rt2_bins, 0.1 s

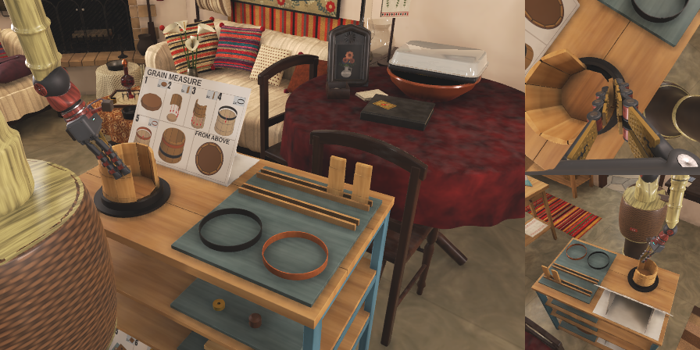R 447 166 135, 26 -35 -90, -80 -60 0, 9. Base. Camera -274 -741 766, 72 46 -51, 53 -85 -1

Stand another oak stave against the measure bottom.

0 128 128 128 128 128 128 209 128 128 128
